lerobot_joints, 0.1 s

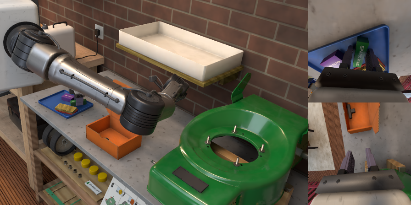R joints 65 62 -81 103 105 -68 -73, 462 -280 268, -13 48 -86, 96 26 0, 32. L joints 3 33 -22 95 32 -85 11, 391 330 25, 0 0 -100, -19 -98 0, 36. Torso joints 511. Base. Camera -203 -1199 960, 51 71 -49, 83 -55 8
{"right_j1.pos": 64.7, "right_j2.pos": 62.0, "right_j3.pos": -81.4, "right_j4.pos": 102.7, "right_j5.pos": 104.7, "right_j6.pos": -67.9, "right_j7.pos": -72.6, "right_grip.pos": 34, "left_j1.pos": 2.9, "left_j2.pos": 33.5, "left_j3.pos": -22.1, "left_j4.pos": 95.1, "left_j5.pos": 32.2, "left_j6.pos": -85.0, "left_j7.pos": 10.5, "left_grip.pos": 38, "t1.pos": 511.3, "forward.pos": 0.0, "left.pos": 0.0, "turn_left.pos": 0.0}

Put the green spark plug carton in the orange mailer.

{"right_j1.pos": 64.7, "right_j2.pos": 62.0, "right_j3.pos": -81.4, "right_j4.pos": 102.6, "right_j5.pos": 104.7, "right_j6.pos": -67.9, "right_j7.pos": -72.6, "right_grip.pos": 34, "left_j1.pos": 2.9, "left_j2.pos": 33.5, "left_j3.pos": -22.1, "left_j4.pos": 95.1, "left_j5.pos": 32.2, "left_j6.pos": -85.0, "left_j7.pos": 10.5, "left_grip.pos": 35, "t1.pos": 511.3, "forward.pos": -0.1, "left.pos": 0.0, "turn_left.pos": 0.0}
